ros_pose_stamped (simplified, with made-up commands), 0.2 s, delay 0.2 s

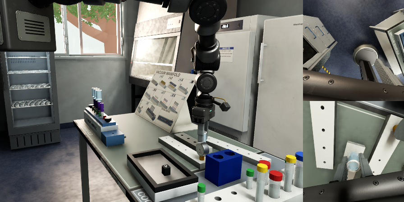R 363 -611 54, 0 0 -100, -96 29 0, 27. L 503 384 452, 0 0 -100, 0 -100 0, 110. Base. Camera -502 -669 362, 94 28 -20, 29 -96 0
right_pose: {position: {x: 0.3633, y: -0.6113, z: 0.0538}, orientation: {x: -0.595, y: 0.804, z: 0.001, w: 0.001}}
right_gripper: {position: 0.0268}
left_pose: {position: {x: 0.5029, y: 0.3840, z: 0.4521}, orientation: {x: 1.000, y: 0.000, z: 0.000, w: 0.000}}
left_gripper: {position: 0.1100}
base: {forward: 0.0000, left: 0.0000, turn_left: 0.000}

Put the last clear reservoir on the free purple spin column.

right_pose: {position: {x: 0.3649, y: -0.6021, z: 0.1314}, orientation: {x: -0.595, y: 0.804, z: 0.000, w: 0.002}}
right_gripper: {position: 0.0184}
left_pose: {position: {x: 0.5029, y: 0.3841, z: 0.4521}, orientation: {x: 1.000, y: 0.000, z: 0.000, w: 0.000}}
